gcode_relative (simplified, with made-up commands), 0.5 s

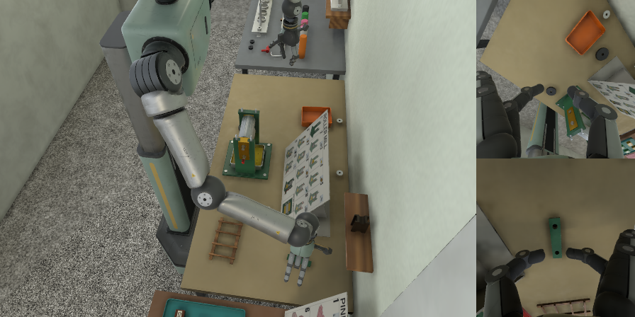R 509 -397 45, 0 0 -100, -20 -98 0, 30, tips 0 -25 129, 23 100 132, 0 23 130, -23 101 131. L 392 364 324, 0 -1 -100, 63 -78 0, 38, tips 0 29 145, 23 -100 131, 0 -27 147, -23 -103 129. Base. Camera 431 -941 1277, -13 61 -78, 99 16 -5

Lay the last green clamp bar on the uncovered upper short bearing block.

T1 G91 G1 X0.2 Y-2.1 Z-34.2 A0.0 B0.0 C0.0 S29.9
T2 G91 G1 X0.0 Y0.0 Z0.0 A0.0 B0.0 C0.0 S37.5
